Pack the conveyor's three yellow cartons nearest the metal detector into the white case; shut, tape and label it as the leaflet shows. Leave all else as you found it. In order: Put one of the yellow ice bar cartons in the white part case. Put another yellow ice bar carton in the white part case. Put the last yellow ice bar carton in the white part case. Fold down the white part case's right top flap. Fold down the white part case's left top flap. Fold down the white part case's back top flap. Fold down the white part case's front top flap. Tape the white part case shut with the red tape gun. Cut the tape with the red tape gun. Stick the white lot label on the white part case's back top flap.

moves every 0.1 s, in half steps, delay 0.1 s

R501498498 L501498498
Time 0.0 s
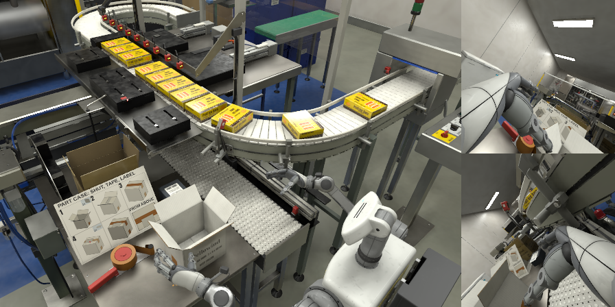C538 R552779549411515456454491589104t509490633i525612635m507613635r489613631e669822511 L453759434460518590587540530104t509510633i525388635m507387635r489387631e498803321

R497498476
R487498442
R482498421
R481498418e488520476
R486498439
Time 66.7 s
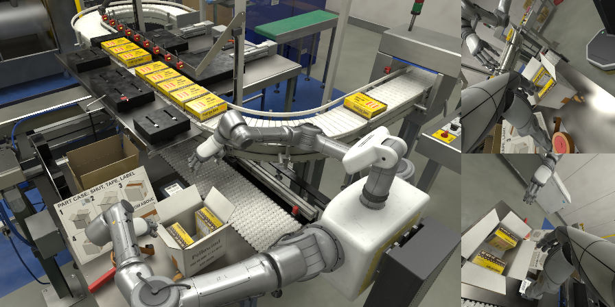C538 R478723515493595530411508454091t510498634i525605636m506604636r489605632e578705539 L421750440478594526423500437104t509510633i525388635m506387635r489387631e463684346

R583438589498534508500t499490497i500509497m500511498r500510498
R580438590498536508500t499490495i500509495m500511495r500511495
R581442588500536509500t499489494i500513493m500511494r500509495
R584444585500536509500t499488495i500509494m500511493r500508495
R589448586498536508500t498488495i500514491m500511493r500508494
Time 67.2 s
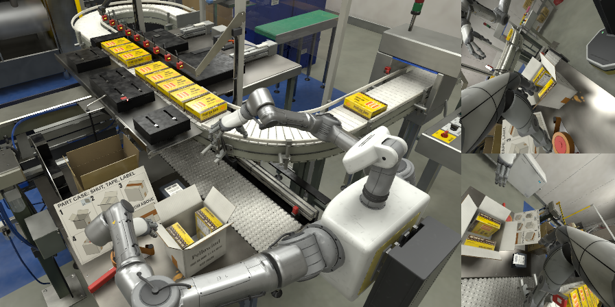C538 R500706539494595531401498485104t508481628i524619632m507622630r488621627e598701552 L421750440478594526423500437104t509510633i525388635m506387635r489387631e463684346

R591452586498536508500t499489493i500512490m500510491r500512491
R592456585500536509500t499492492i500512490m500507493r500511492
R595460582500538509500m500504496
R600466582500538509500t500496495
R601472578500538509500
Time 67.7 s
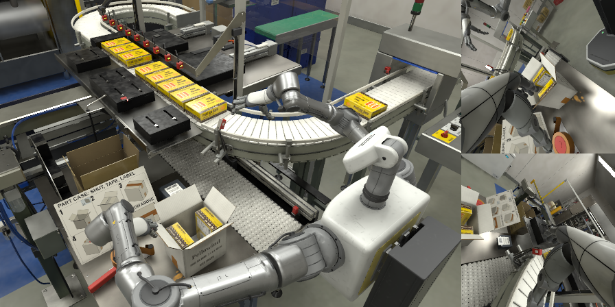C538 R524694561495595532403489519104t506468620i524634620m507634620r488635617e619698559 L421750440478594526423500437104t509510633i525388635m506387635r489387631e463684346

R604478578498538508500
R607482577498538508500
R610488574500538509500
R613494573499540511500
R616496572499540511500
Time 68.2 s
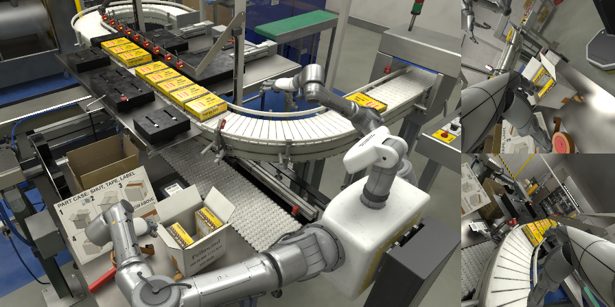C538 R552689582497595532417480552104t506468619i524635619m507634620r488635616e643698561 L421750440478594526423500437104t509510633i525388635m506387635r489387631e463684346

R617500570500540509500
R617502570500540509500
R616502568499540511500
R603500561500536509500
R588500552499530506500
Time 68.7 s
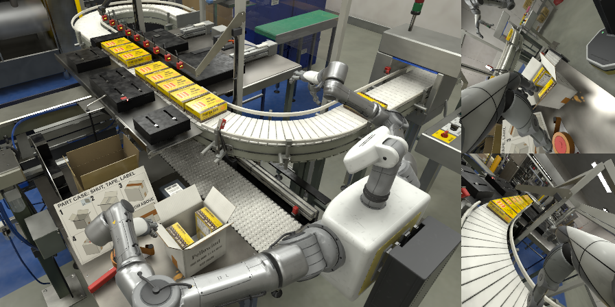C538 R582689601498595531444473578104t506468619i524635619m507634620r488635616e667700556 L421750440478594526423500437104t509510633i525388635m506387635r489387631e463684347

R562502536500522504500e539494486
R538502522499514502500e522496491
R521500511500508500500
R509500505
R504500500
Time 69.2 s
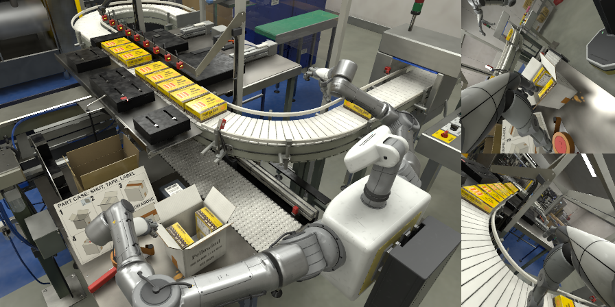C538 R595689608500595531457472586104t506468619i524635619m507634620r488635616e676699553 L421750440478594526423500437104t509510633i525388635m506387635r489387631e463684347

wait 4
R501500498
hold
hold
hold
B501496497
B501485487
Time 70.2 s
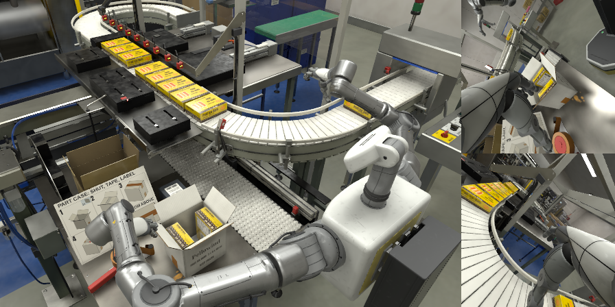C538 R594689608500595531457472586104t506468619i524635619m507634620r488635616e676699553 L421750440478594526423500437104t509510633i525388635m506387635r489387631e463684347

B502470473
B503456462
B503449456
B503447454
B503452458
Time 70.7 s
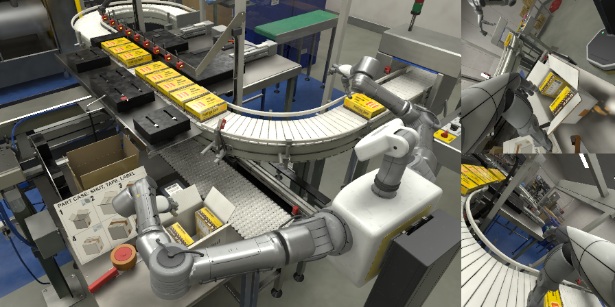C538 R629689621504595531466472590104t506468619i524635619m507634620r488635616e705699556 L438750472481594528416500445104t509510633i525388635m506387635r489387631e470683374

B503462467
B502477479
hold
hold
hold
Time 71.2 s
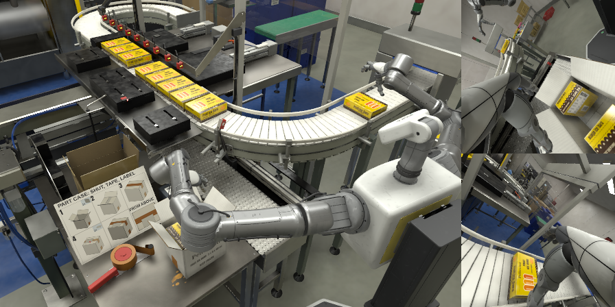C538 R664690629506595530475472593104t506468619i524635619m507634620r488635616e731699558 L459749500483594530411499454104t509510633i525388635m506387635r489387631e479684400

hold
L510494503500500500500
L508494502
hold
hold
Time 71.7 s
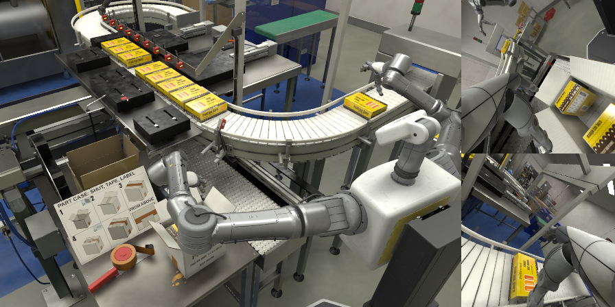C538 R663689628507595530475472593104t506468619i524635619m507634620r488635616e731699557 L458750500484594530411500454104t509510633i525388635m506387635r489387631e479684400

hold
hold
R507514530497520510500t500497498i500502498m500502498r500502498
R512528564495540520500
R512534578493548523500
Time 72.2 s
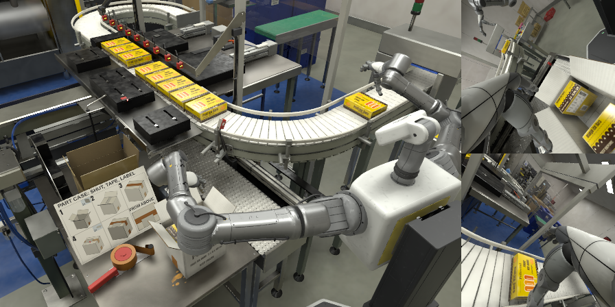C538 R663690630506595529481472594104t506467619i524635619m507635619r488636616e729700558 L457750499484594530411500454104t509510633i525388635m506387635r489387631e479684400

R510534577495550522500
R512532573495550522500
R513532572495550522500
R515532573495550522500
R513534576496550521500
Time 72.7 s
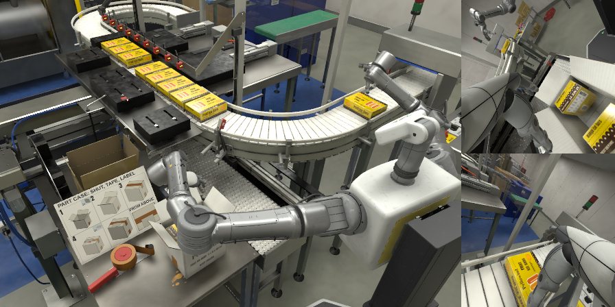C538 R665699651496598521530481593104t506465618i524637617m507636618r488637614e714705566 L457750500484594530411500454104t509510633i525388635m506387635r489387631e479684400

R513534576496550521500
R512532573496550521500
R512528564497544519500
R510524552498538517500
R509516536499528511500
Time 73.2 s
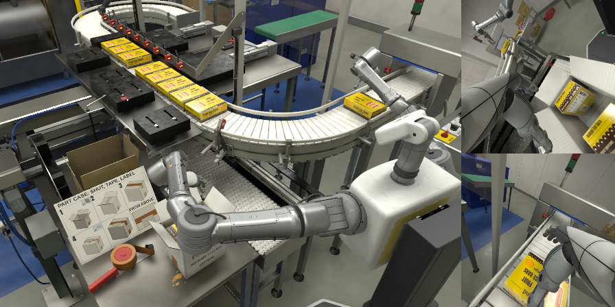C538 R667708671485597519570497571104t506465618i524637617m507636618r488637614e694703573 L457750500484594530411500454104t509510633i525388635m506387635r489387631e479684400

R505508521502516505500
R504504509503508504500
R505502503502504501500
R504500500
hold
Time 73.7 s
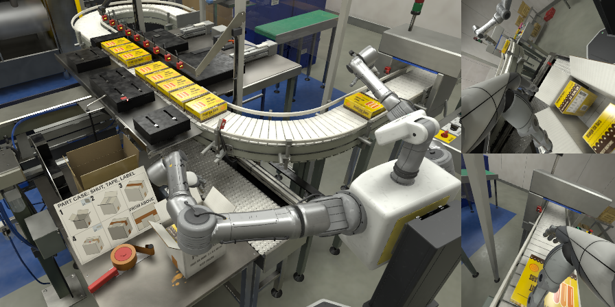C538 R668711677482596521580502560104t506465618i524637617m507636618r488637614e685699574 L457750500484594530411500454104t509510633i525388635m506387635r489387631e479683400

hold
hold
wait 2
R504498496
hold
R504498497
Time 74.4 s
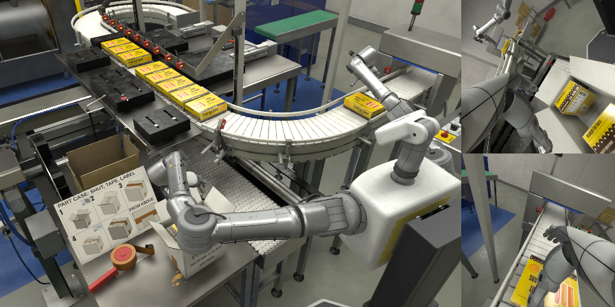C538 R668711677482596521580501560104t506465618i524637617m507636618r488637614e686699574 L457750500484594530411500454104t509510633i525388635m506387635r489387631e479684400

hold
hold
R499502497487502491500
R496506496477504484500
R494528495484502487500
R498556495
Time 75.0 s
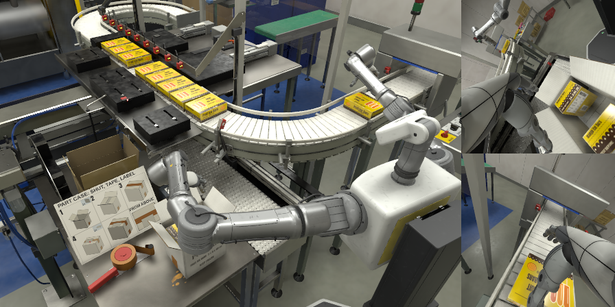C538 R668712677488598513581502559104t506465618i524637617m507636618r488637614e678694575 L458750500484594530411500454104t509510633i525388635m506387635r489387631e479684400

R504572496
R508572497e507540499
R505558498e504528497
R502540496t500502501i500498501m500499501r500498502e498518499
R500522496t500504505i500495504m500496504r500495504e493510501
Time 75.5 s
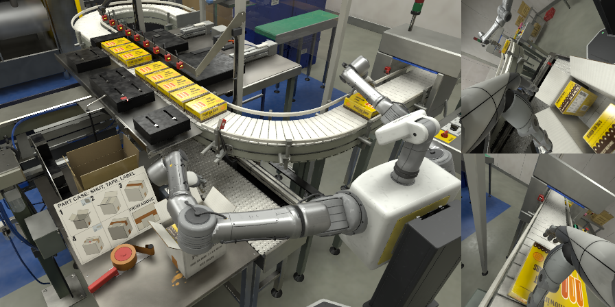C538 R668729677491599510581502559104t506465618i524637617m507636618r488637614e680703574 L458750500484594530411500454104t509510633i525388635m506387635r489387631e479683400

R502508496t500504506m500496504r500495504
Rt500504505i500497504m500495504r500495504
R504500497t501505503i500496503m500495504r500495504
R502502496t501505502i500495504m500495504r500495504
R502504496i500494504m500496503r500495504
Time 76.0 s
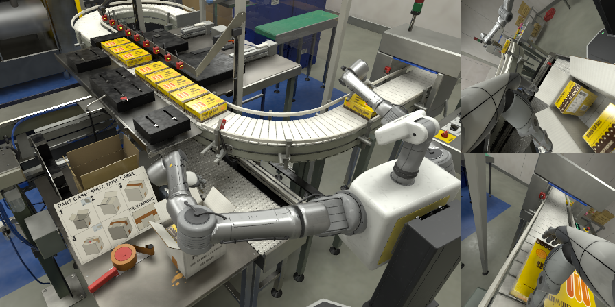C538 R668732677490599510581502559104t506471625i524631622m507630623r489630620e681706574 L457750500484594530411500454104t509510633i525388635m506387635r489387631e479683400

Rm500501500r500501500
R502504496i501496503m500501499r500501499
R502504496i501498502
Rt500503500i500501499
R502502496t501504501i500501499
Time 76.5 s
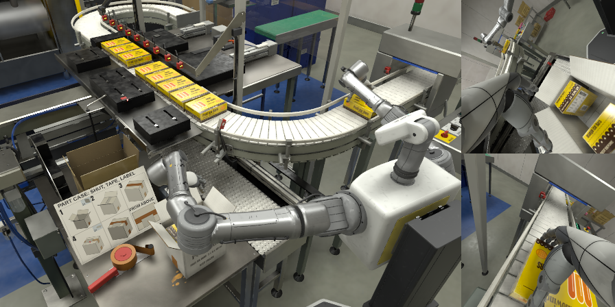C538 R668733677491599511581501559104t507476626i525626627m507629625r489629621e681706574 L457750500484594530411500454104t509510633i525388635m506387635r489387631e479684400

R502502496t501505501
R504502497t501504502
R504502497t500501500i500499500
R504502497t499512504i499492503m500496501r500498501
R503504499t500526506i499485505m500492502r500496502
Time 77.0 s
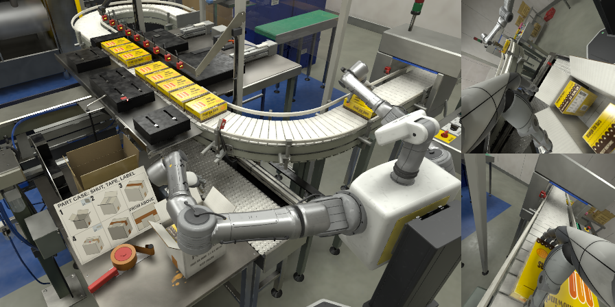C538 R668734677490599510581502559104t508480627i525627625m507630624r489629621e681707574 L457750500484594530411500454104t509510633i525388635m506387635r489387631e479684400

Rt500537506i499480506m500490502r500495502
Rt499535506m500492502
Rt499535505i499480507m500491503r500496502
Rt499534505
R504502497t499534505
R502500496502500496500t499534505r500496502
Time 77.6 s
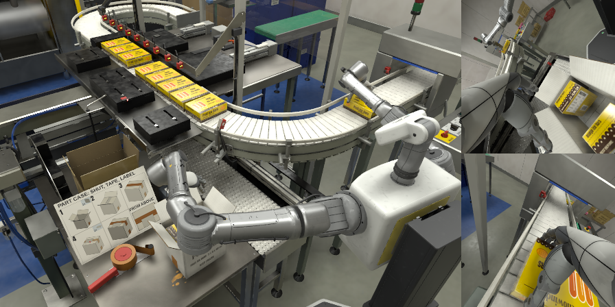C538 R668734677490599511581502559104t508484629i525625627m507626626r489626623e681707574 L457750500484594530411500454104t509510633i525388635m506387635r489387631e479684400

R502496496504500496500t499534505
R501490494509500496500t499534505
R504482493513500497500t499534505r500495502
R505468489521498506500t499534505
R506452488531496518500t498534505
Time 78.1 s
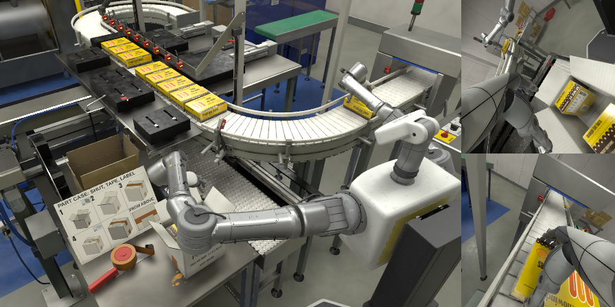C538 R668733676493598516581496559104t508484629i525625627m507625626r489626623e684709573 L457750500484594530411500454104t509510633i525388635m506387635r489387631e479684400

R503448490532490525500t498534505
R496450496530484524500t498534505
R488456496528480523500t498534504e550522481
R488462494526476524500t498534504i500481506e551522479
R489466490526474524500t498534504e547526479
